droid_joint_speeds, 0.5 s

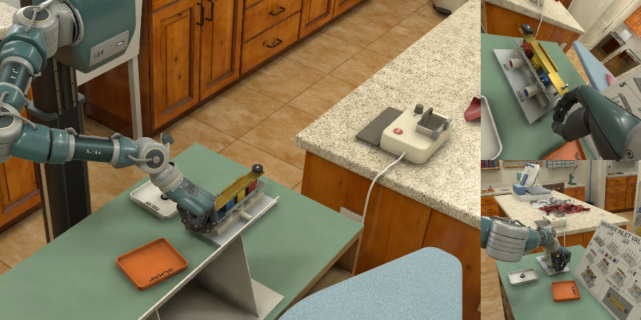R joints 78 58 -101 111 53 -42 40, 522 -144 905, -2 0 -100, 88 48 -1, 18, tips 16 30 124, 24 62 125, 6 63 125, -10 43 56, -22 42 51. Torso joints 747. Base. Camera 1312 -1154 2045, -45 67 -59, 81 59 5

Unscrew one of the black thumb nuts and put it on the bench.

[-0.47, -0.18, 0.37, 0.01, -0.58, -0.62, 0.90, 0.97, -0.003, -0.001, 0.001, -0.002, -0.002, -0.002, 0.000, 0.000, 0.000, 0.000, 0.000, 0.000, 0.000, 0.000, 0.000, -0.003, 0.000, 0.000, 0.000]
